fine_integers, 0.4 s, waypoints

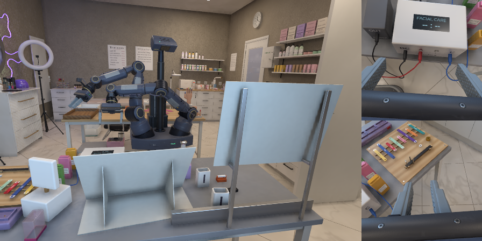R 149 -582 306, 53 -58 -61, -74 -67 0, 27. L 266 -358 224, 61 -5 -79, -9 -100 0, 109. Base. Camera 1492 -287 545, -93 28 -25, 28 96 4
14860,-58178,30644,23225,-10323,11400,2688,26582,-35769,22432,29423,-1270,10073,10937,0,0,0

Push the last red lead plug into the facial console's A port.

done
